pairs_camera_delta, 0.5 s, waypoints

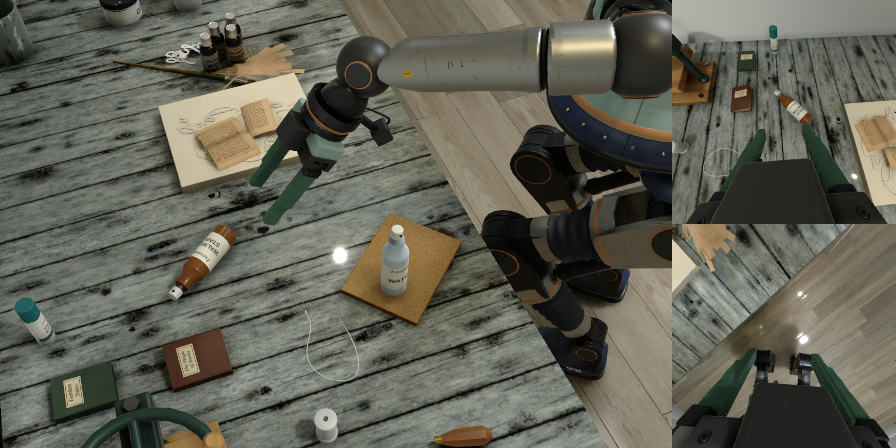R 139 -473 1269, 2 62 79, 43 -72 55, 80. L -91 -35 935, -55 61 57, -32 -78 53, 53. Camera 1633, -2 -62 -79

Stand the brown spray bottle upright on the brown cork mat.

R: position x=+0 y=+0 z=+0 rotation rx=+0.0 ry=+0.0 rz=+0.0 | L: position x=-42 y=+10 z=+48 rotation rx=+4.9 ry=-7.7 rz=-19.2
